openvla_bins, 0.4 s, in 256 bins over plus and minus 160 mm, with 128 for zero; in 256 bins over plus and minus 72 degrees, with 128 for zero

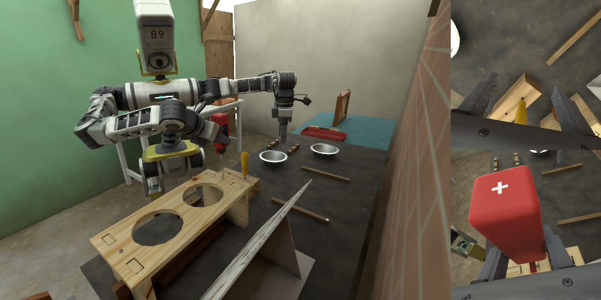R -15 -34 683, 54 25 80, 78 22 -59, 42. L 225 -56 836, 4 91 41, -16 41 -90, 72. Base. Camera 561, -4 -91 -40

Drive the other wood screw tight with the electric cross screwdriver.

128 129 129 128 128 128 73 128 128 128 128 128 128 167 128 128 128
